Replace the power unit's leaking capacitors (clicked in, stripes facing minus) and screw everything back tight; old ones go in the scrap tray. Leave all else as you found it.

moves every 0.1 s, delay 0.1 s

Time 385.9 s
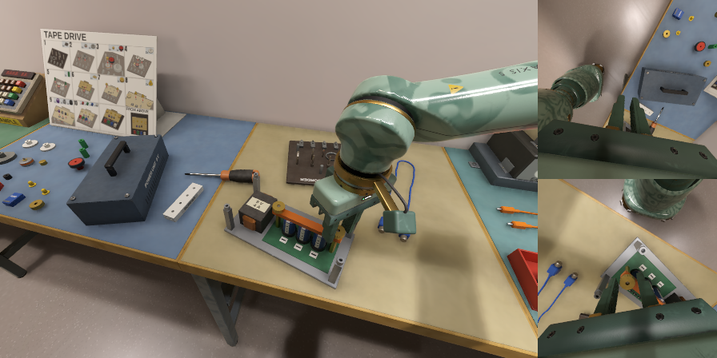C543 R531591302500600500411500454032e599516283 L410539304500600500500500600011e374514249 E500543

hold
R500499500501500500493
R500500500
R500500500500503500500
R500500500500512500500
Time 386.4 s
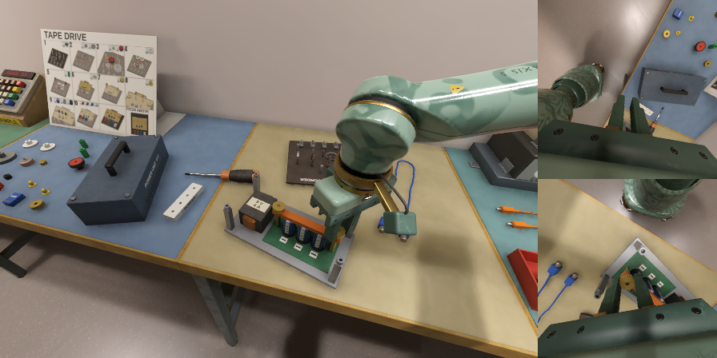C543 R531590302500600501411500454023e599516283 L410539304500600500500500600011e374514249 E500543

R500500500500523500493
R500500500500538500504
R500500500500550500500
R500500500500555500500
R500500500500556500500
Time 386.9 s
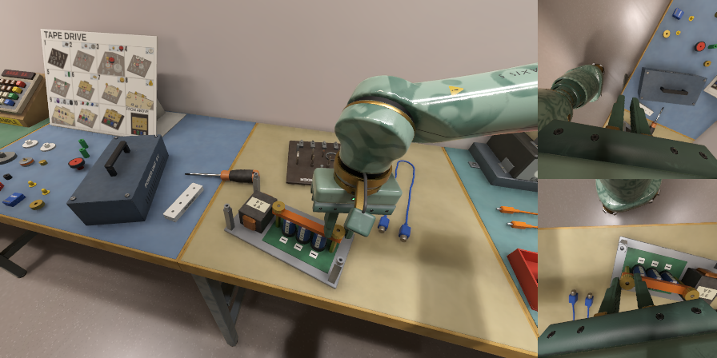C543 R531590302500600500400500504023e599517283 L410539304500600500500500600011e374514249 E500543

R500500500500557501500
R500500500500557501500
R500500500500557500500
R500500500500557500500
R500500500500556501500
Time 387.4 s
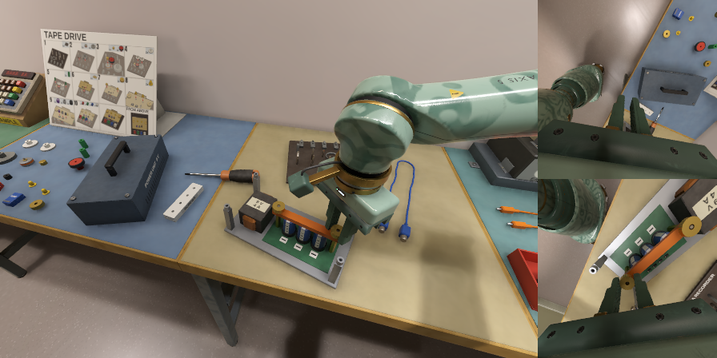C543 R531590302500600500451500587023e600521284 L410539304500600500500500600011e374514249 E500543

R500500500500556501500
R500500500500556500500
R501500500500557500500
R500500500500557500500
R500500500500557500500
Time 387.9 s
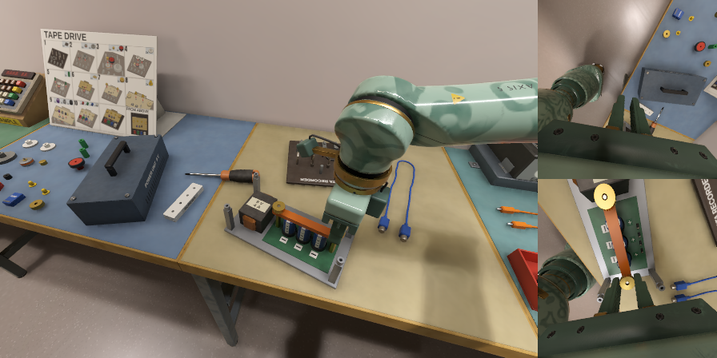C543 R531590302500600500557500582023e601525285 L410539304500600500500500600011e374514249 E500543

R500500500500556500500e501505501
R500500500500556501500
R501500500500557500500
R501500499500557500500
R500500499500556500500
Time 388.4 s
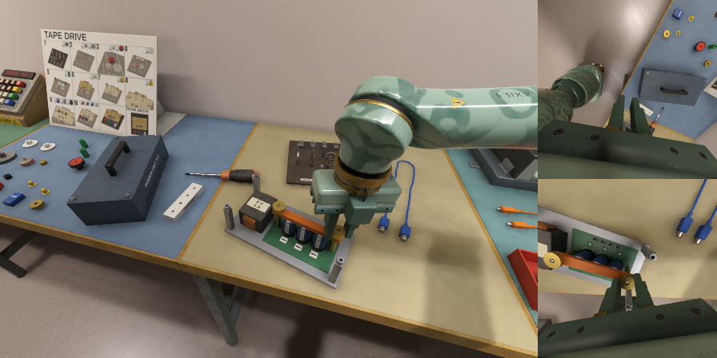C543 R531591302500600500600500494023e601529286 L410539304500600500500500600011e374514249 E500543

R500500499500556500500
R500500499500556500500
R500500499500557500500
R500500499500557501500
R500500499500555501500
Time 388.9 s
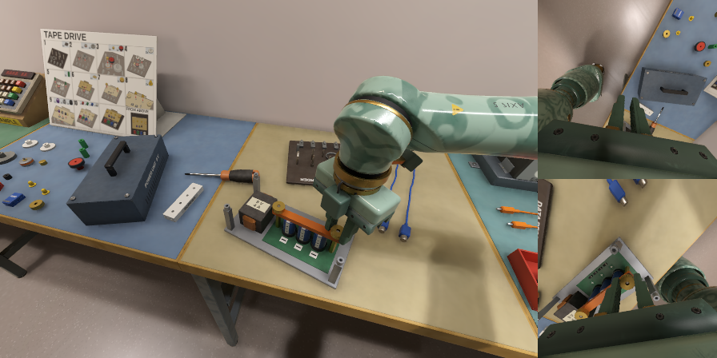C543 R531591302500600500547500412023e602535286 L410539304500600500500500600011e374514249 E500543

R500500499500545500500
R500500499500533500500
R500500499500518500500
hold
hold
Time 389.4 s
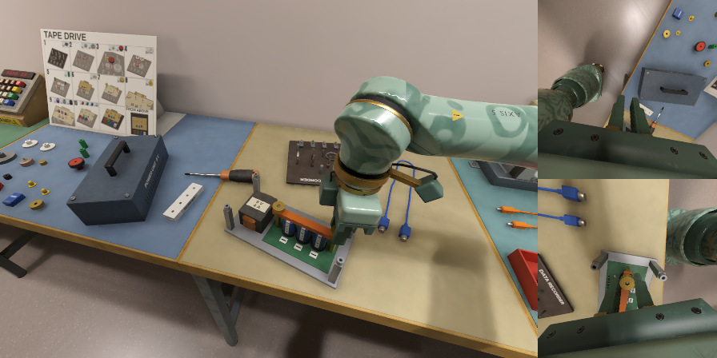C543 R531591302500600501488501401023e602539287 L410539304500600500500500600011e374514249 E500543

R500500499500500500510
R500500499500500500509
hold
hold
R501499500500498500500
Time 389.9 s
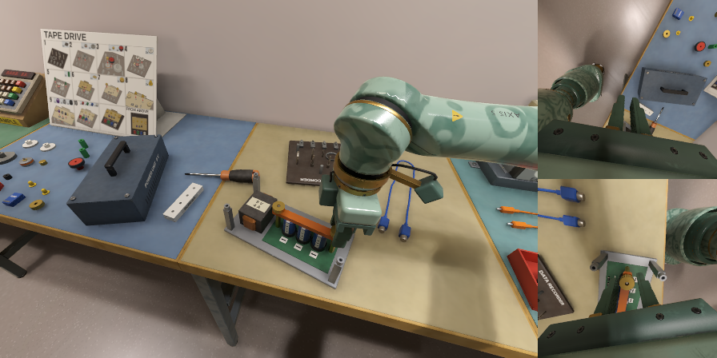C543 R531591301500600500488500401032e602539287 L410539304500600500500500600011e374514249 E500543

R501499500500488500500
R500500500500476500500
R500500500500462500500
R500499499500451500500
R500499499500445500500
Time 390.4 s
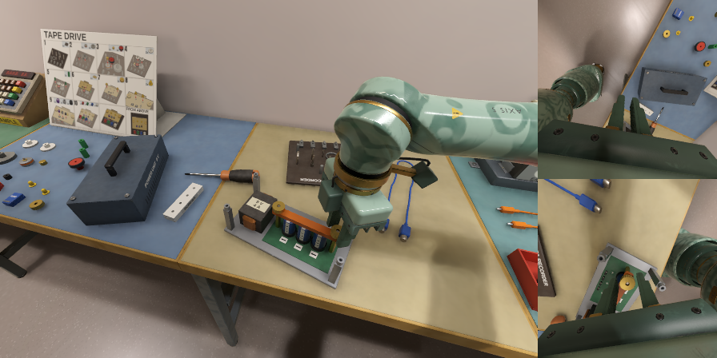C543 R531591302500600500520500402032e602537287 L410539304500600500500500600011e374514249 E500543

R500499500500443500500
R500499500500443500500
R500499500501444500500
R500499499501444500500
R500500499500444500500e499487498
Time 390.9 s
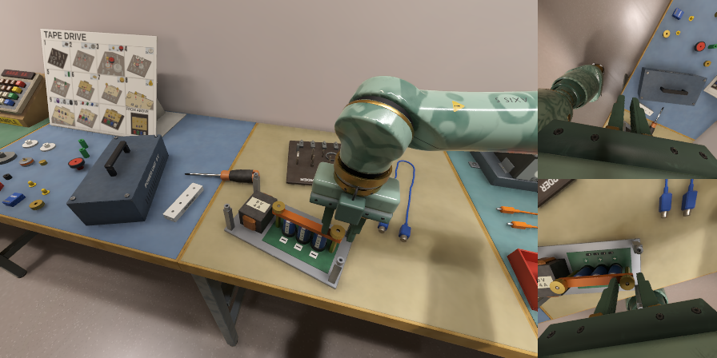C543 R531591302500600501597500474032e602532286 L410539304500600500500500600011e374514249 E500543

R500500499500443500500
R500499500500443500500
R500499499500444500500
R500499500500444500500
R500500499500444500500
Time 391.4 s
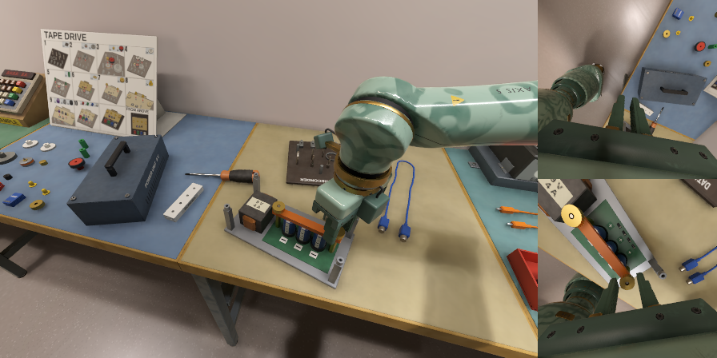C543 R531591302500600500572500569032e601526285 L410539304500600500500500600011e374514249 E500543

R500499500501443500500
R500499500501443500500
R500499500500444500500
R500500499500444499500
R500500499500444500500
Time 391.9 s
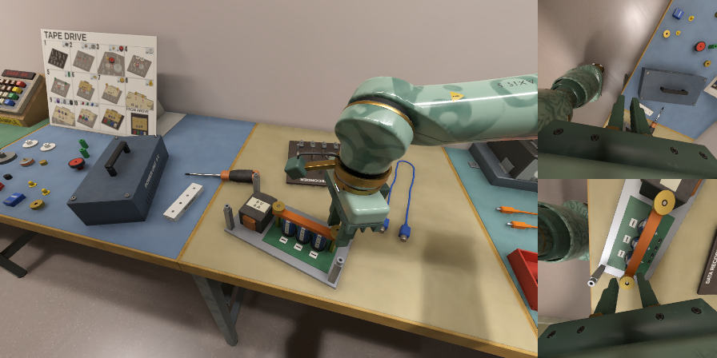C543 R531591302500600500479500598032e600522285 L410539304500600500500500600011e374514249 E500543

R500499499500443500500
R501499500500443500500
R500499500500444500500e497491499
R500500500500444500500
R500500499501443499500
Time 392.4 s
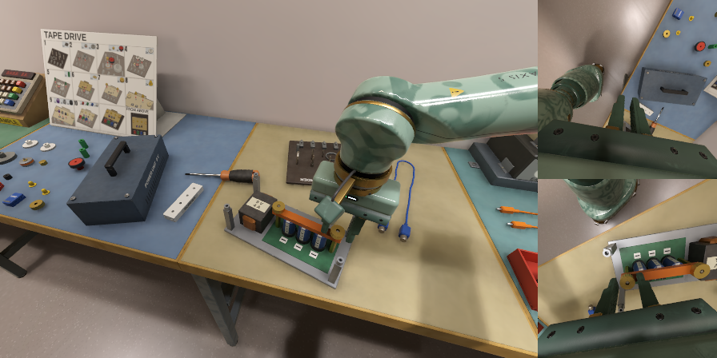C543 R531591302500600500406500533032e599519284 L410539304500600500500500600011e374514249 E500543

R500499499501445499500
R500499499500455500500
R500499500500467500500
R501500500500482500500
hold
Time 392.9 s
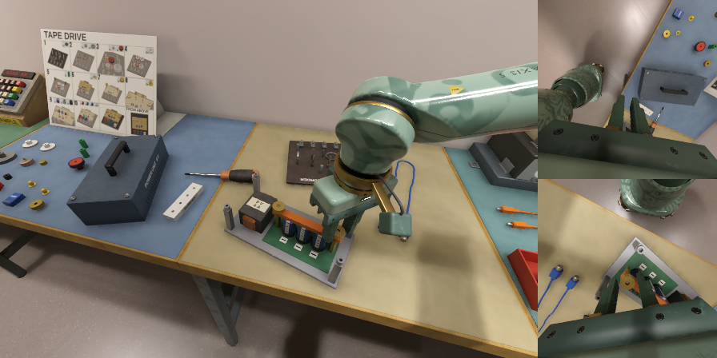C543 R531591302500600500409500459032e599516283 L410539304500600500500500600011e374514249 E500543

hold
R500499500500501500493
hold
R500499499500500500493
hold
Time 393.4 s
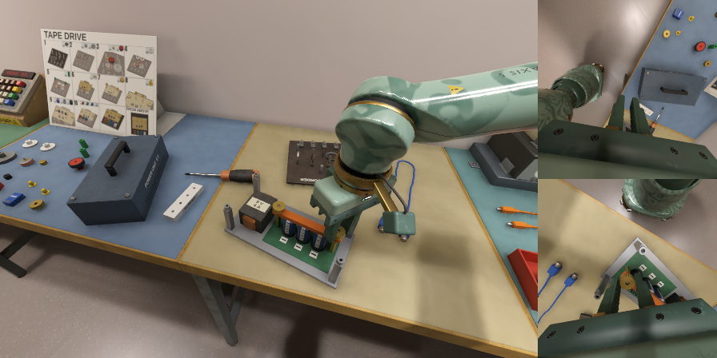C543 R531591302500600500411500454024e599516283 L410539304500600500500500600011e374514249 E500543

R500500499500502500500
R500500499500511500500
R500500499500523500493
R500500499500539500504
R500500499500550500500
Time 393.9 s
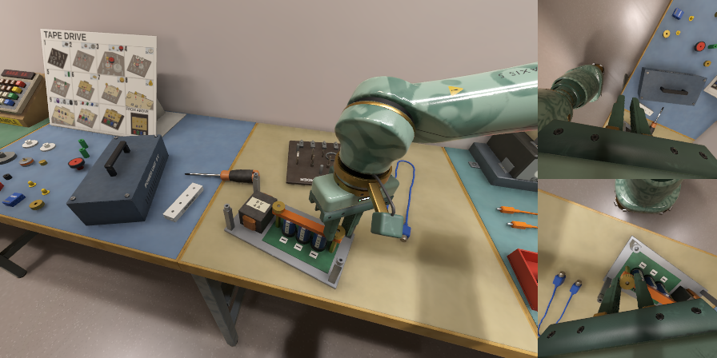C543 R531591302500600500405500469024e599516283 L410539304500600500500500600011e374514249 E500543

R500500499500555500500
R500500499500556501500e500503501
R500500499500557501500
R500500499500557501500
R500500499500556501500
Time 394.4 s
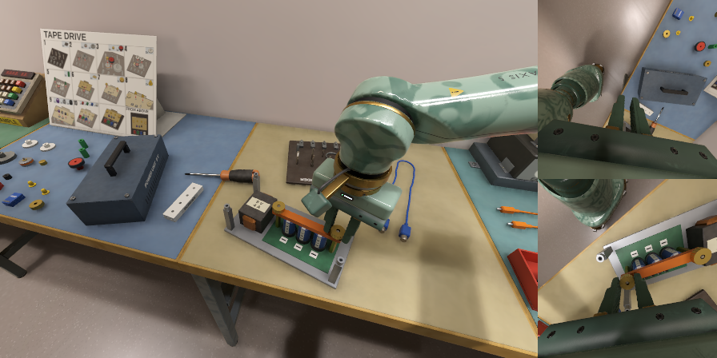C543 R531591302500600500427500569024e599518284 L410539303500600500500500600011e374513249 E500543

R500500499500556501500
R500500499500557501500
R500500500500557500500
R500500500500556500500
R500500500500556500500
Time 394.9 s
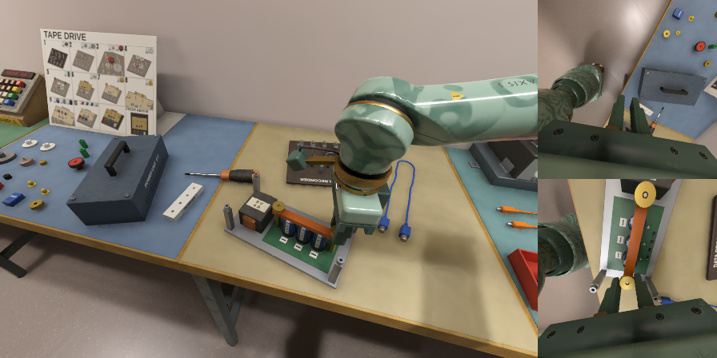C543 R531591302500600500520500598024e600522285 L410539303500600500500500600011e374513249 E500543

R500500500500557501500
R500500500500557501500
R500500500500557501500
R500500500500556500500
R500500500500556500500
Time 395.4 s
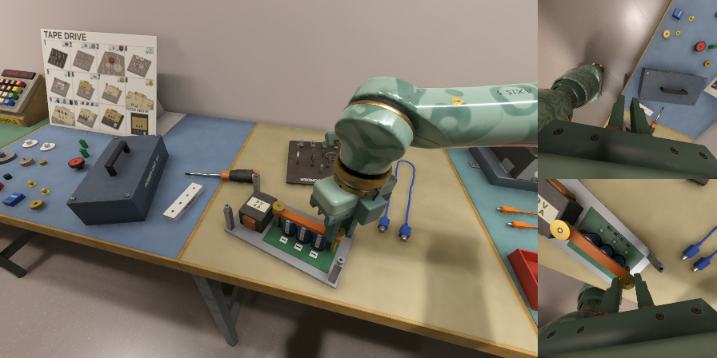C543 R531591302500600500594500534024e601527285 L410539303500600500500500600011e374513249 E500543

R500500500500557500500
R500500500500557500500
R500500500500556501500
R501500500500556501500
R501500500500557500500
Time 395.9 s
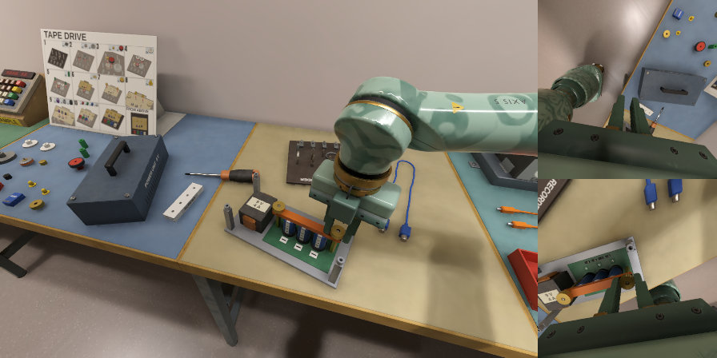C543 R531591302500600500578500438024e602532286 L410539303500600500500500600011e374513249 E500543

R501500500500557500500
R501500500500555500500
R501500500500545500500
R501500499500533500500
R501500499500518500500
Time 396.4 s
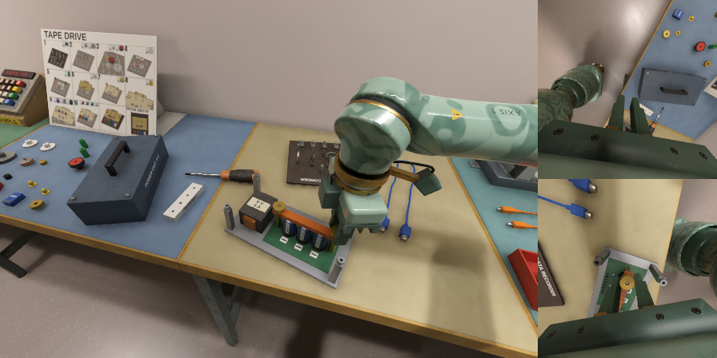C543 R531591302500600500499500400024e602538287 L410539303500600500500500600011e374513249 E500543

hold
hold
R500499499500500500500
hold
hold
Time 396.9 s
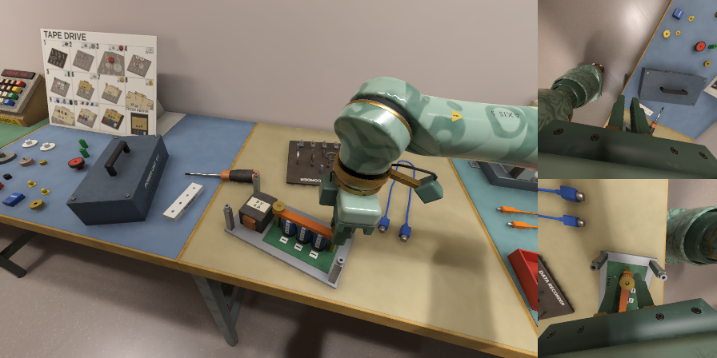C543 R531591302500600500487500401024e602539287 L410539303500600500500500600011e374513249 E500543

hold
R501499499500499500510
R501499499500499500508
hold
R500500500500491500500
R500500500500479500500
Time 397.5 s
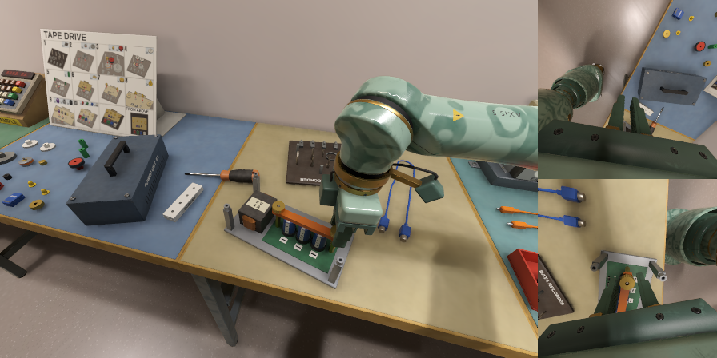C543 R531591302500600500488500401032e602539287 L410539303500600500500500600011e374513249 E500543

R500500500500464500500
R500500499500452500500
R500500499500445500500
R500499499500444500500
R500499500500444500500
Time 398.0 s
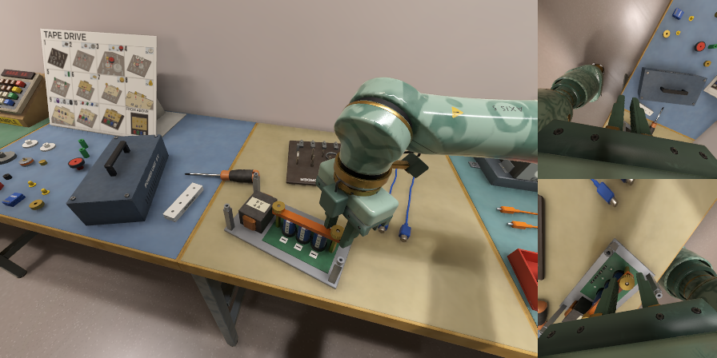C543 R531591302500600500544500410032e602536286 L410539303500600500500500600011e374513249 E500543

R500499500501444500500
R500499499501443500500
R500499499500443500500
R500499500500444500500
R500500500500444500500
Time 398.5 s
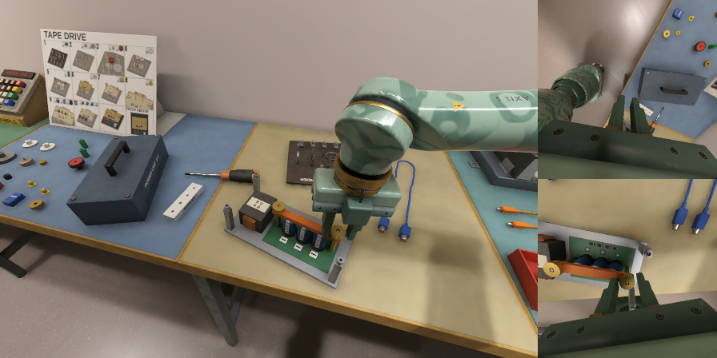C543 R531591301500600500600500501032e601530286 L410539303500600500500500600011e374513249 E500543

R500500499500444500500
R500499499500443500500
R500499500501443500500e497487498
R500499500501444500500
R500499500500444500500
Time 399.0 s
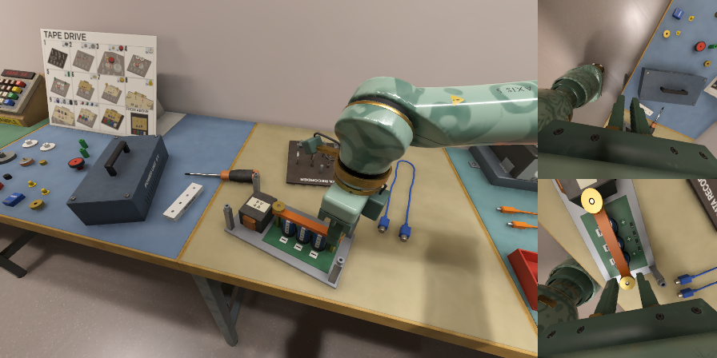C543 R531591302500600500551500586032e601525285 L410539303500600500500500600011e374513249 E500543

R500499499500444500500
R501500499500443500500
R500500499500443500500
R500499500500444499500
R500499500500444500500
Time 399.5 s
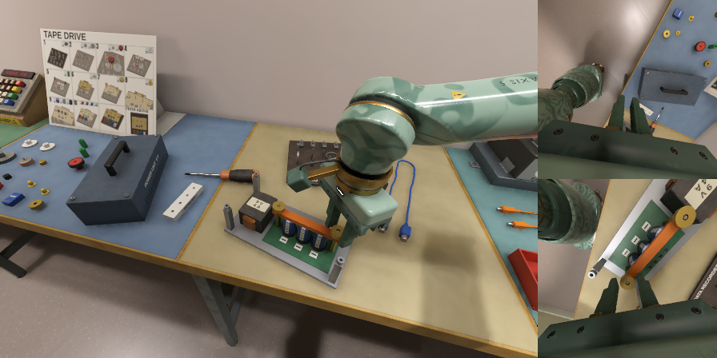C543 R531591301500600500454500589032e600521284 L410539303500600500500500600011e374513249 E500543

R500499500500443500500
R500500499500443500500
R500500499501444500500
R500499500501445500500
R500499500500453499500e496492499
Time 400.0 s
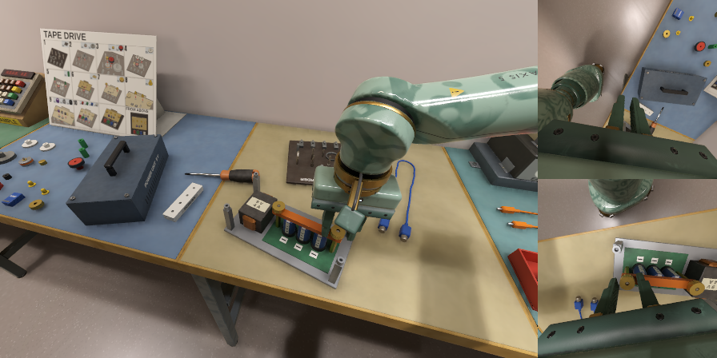C543 R531591301500600500401500517032e599518283 L410539303500600500500500600011e374513249 E500543

R500500499500464499500
R500499499500479500500
hold
R501500500500499500500
R500500500500500500493
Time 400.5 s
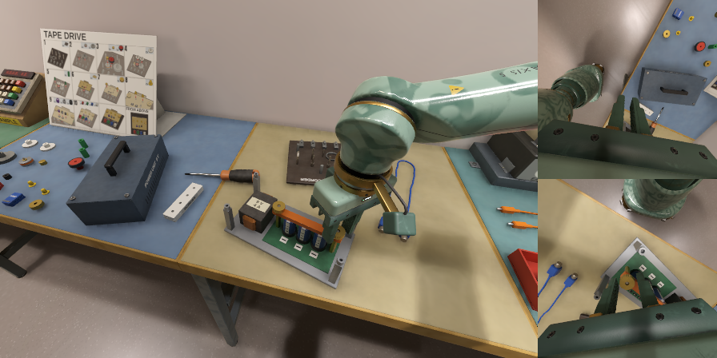C543 R531591301500600500411500454032e599516283 L410539303500600500500500600011e374513249 E500543

hold
R500499500500500500493
hold
R500500499500501500500
R500500499500509500500
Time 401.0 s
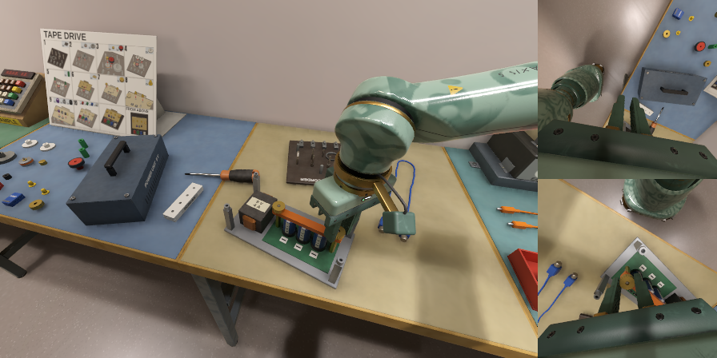C543 R531591302500600500411500454023e598516283 L410539303500600500500500600011e374513249 E500543

R500500499500521500493
R500500499500536500504
R500500499500548500500
R500500499500554500500
R500500499500556500500
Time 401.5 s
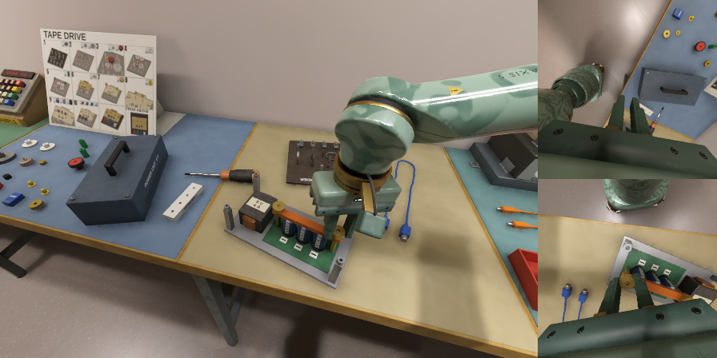C543 R531591302500600500400500500023e599517283 L410539303500600500500500600011e374513249 E500543

R500500499500557501500
R500500499500557501500
R500500499500556501500
R500500499500556500500
R500500499500557500500
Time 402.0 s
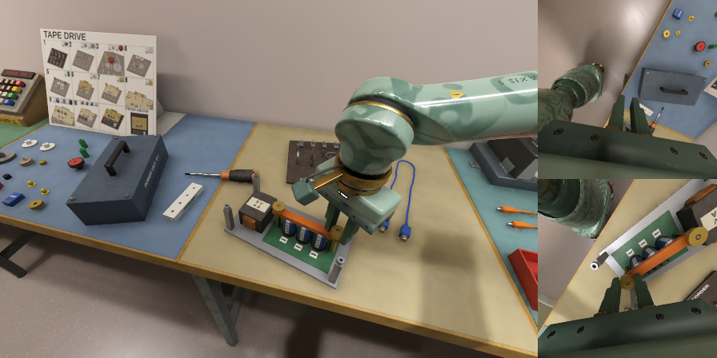C543 R531591301500600500447500585023e600521284 L410539303500600500500500600011e374513249 E500543

R500500500500557501500
R500500500500556501500e503505500
R500500500500556501500
R500500500500557500500
R500500500500557500500
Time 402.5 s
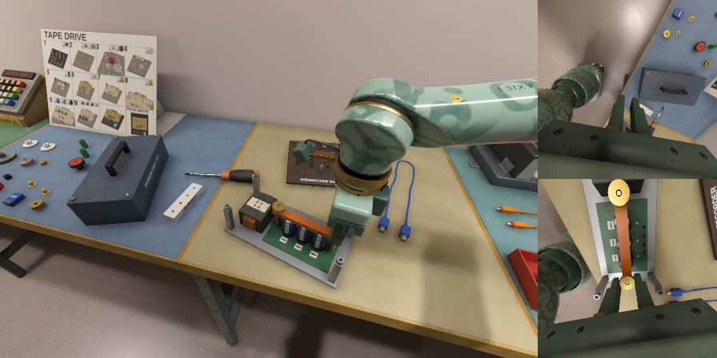C543 R531591302500600500545500589023e601524285 L410539304500600500500500600011e374514249 E500543

R500500500500557500500
R500500500500556500500
R500500500500556501500
R500500500500557501500
R500500500500557500500
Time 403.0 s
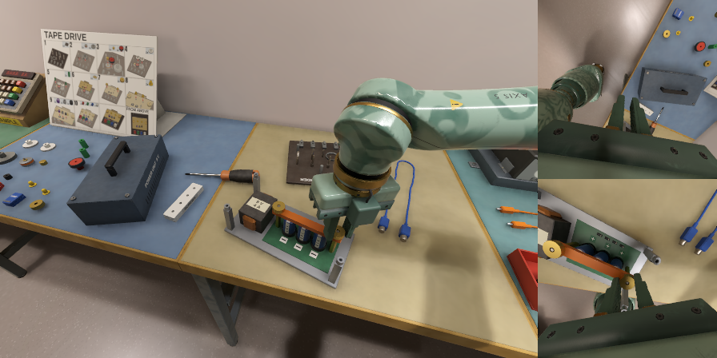C543 R531591302500600500600500509023e601529286 L410539304500600500500500600011e374514249 E500543

R500500500500556500500
R500500499500556500500
R500500499500557500500
R500500499500557500504
R500500499500556501500
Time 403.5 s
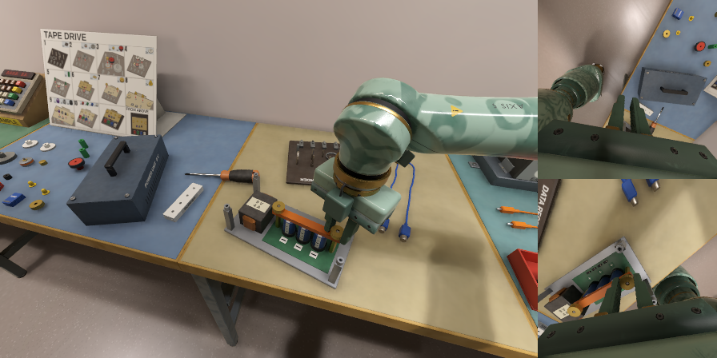C543 R531591302500600501567500426022e602535286 L410539304500600500500500600011e374514249 E500543

R500500499500547501500
R500500499500535501500
R500500499500521500500
hold
hold
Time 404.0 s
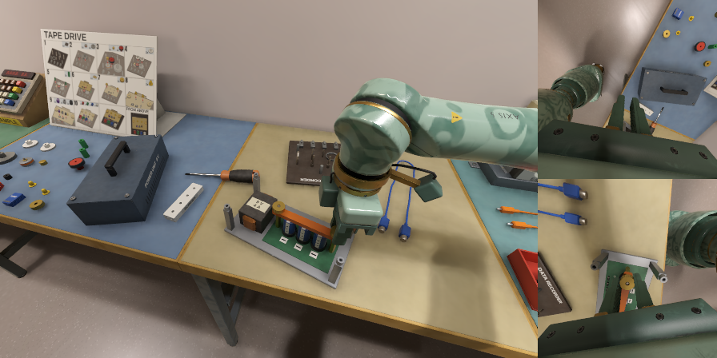C543 R531591302500600501489501401022e602540287 L410539304500600500500500600011e374514249 E500543

hold
hold
R500500499500500500510
hold
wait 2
R500499500500495500500
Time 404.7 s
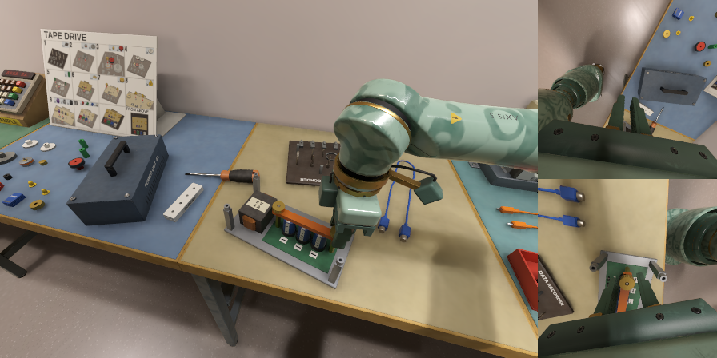C543 R531591302500600500488500401032e602540287 L410539304500600500500500600011e374514249 E500543

R500499500500485500500
R500499500500472500500
R500500500500458500500
R500500499500448500500
R500499499500444500500
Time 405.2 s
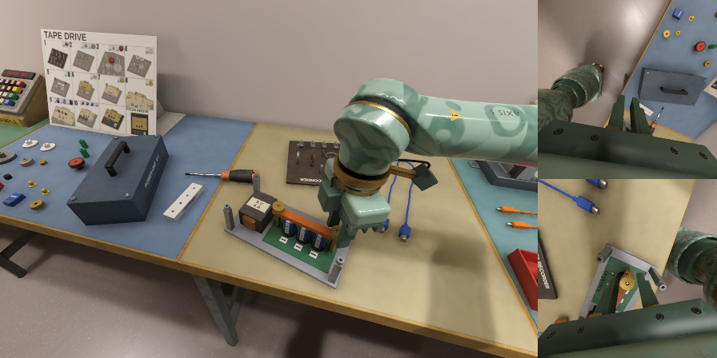C543 R531591302500600500526500403032e602538287 L410539304500600500500500600011e374514249 E500543

R500499500500444500500e501484498
R500499500500444500500
R500499500501444500500
R500499499501443500500
R501500499500443500500
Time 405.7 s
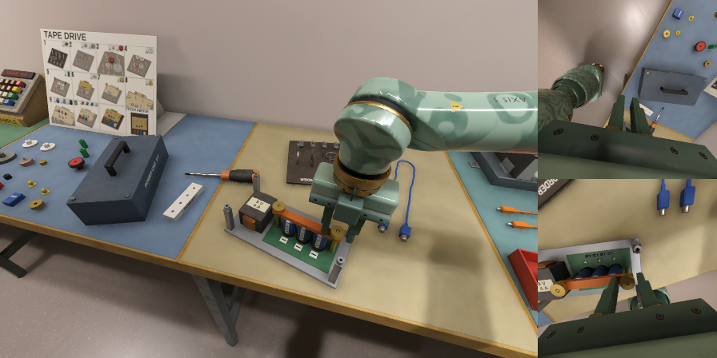C543 R531591302500600500596500471032e601531286 L410539303500600500500500600011e374513249 E500543

R500500499500444500500
R500499500500444500500
R500499500500444500500
R500499500500443500500
R500500499500443500500
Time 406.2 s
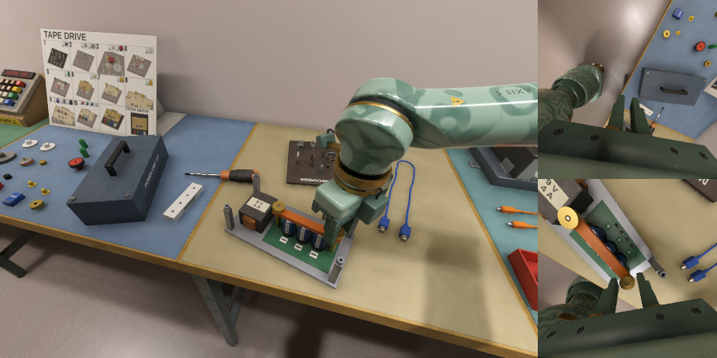C543 R531591302500600500581500558032e601526285 L410539303500600500500500600011e374513249 E500543

R500499499501444500500
R500500500501444500500
R500499500500444500500
R500499500500444499500
R500499499500443500500e497489498
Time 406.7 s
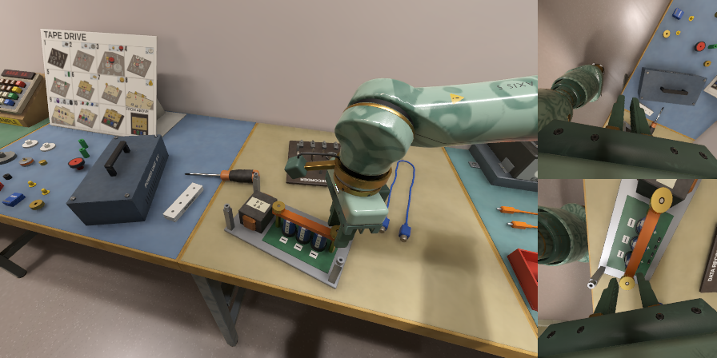C543 R531591302500600500483500599032e600522285 L410539304500600500500500600011e374513249 E500543

R500500499500443500500
R500500499500444500500
R500499500500444500500
R500499500500443500500
R500499500501443499500
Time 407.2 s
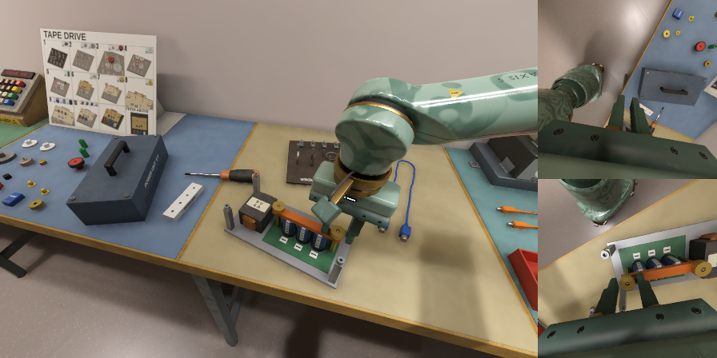C543 R531591301500600500411500546032e599518284 L410539303500600500500500600011e374513249 E500543

R500500499501448499500
R500500499500458500500
R501499500500472500500
R501499500500486500500
hold
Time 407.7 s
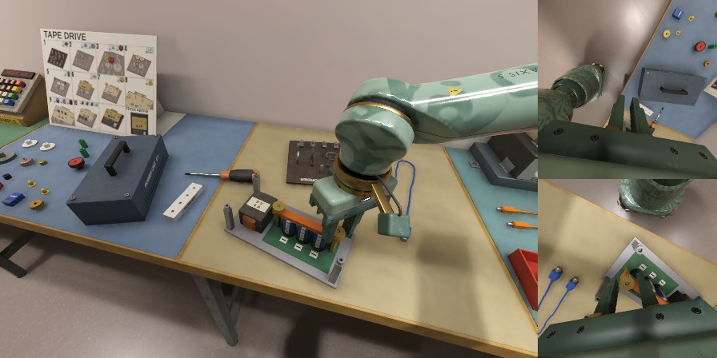C543 R531591302500600500409500457032e599516283 L410539303500600500500500600011e374513249 E500543

hold
R500500499500501500493
hold
R500499500500500500493
R500499500
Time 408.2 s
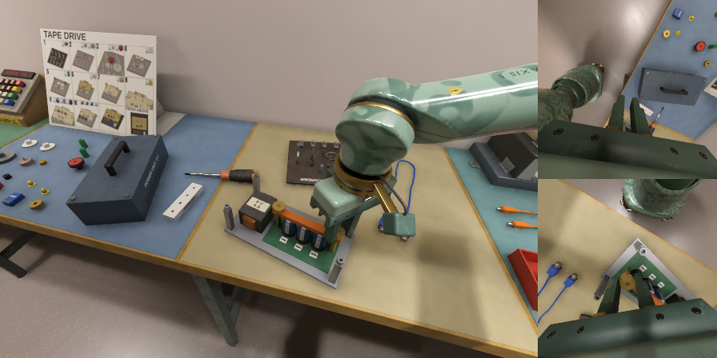C543 R531591301500600500411500454025e599516283 L410539303500600500500500600011e374513249 E500543

hold
hold
R500499500500504500493
R500499500500515500504
R500499500500528500500
R500499500500542500500
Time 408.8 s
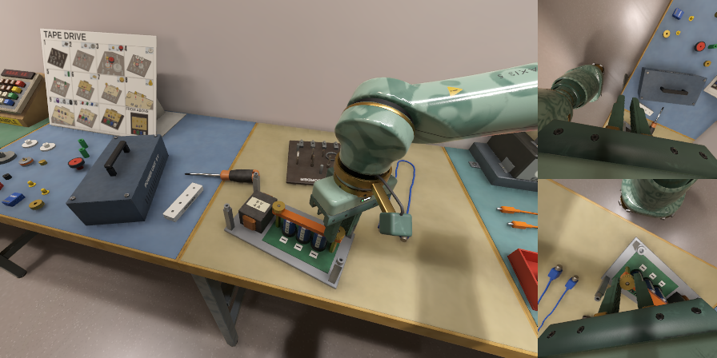C543 R531591301500600500407500462023e599516283 L410539303500600500500500600011e374513249 E500543

R500499500500552500500
R500499500500556500500
R500499500500557500500
R500499500500557500500e501504501
R500499500500556500500
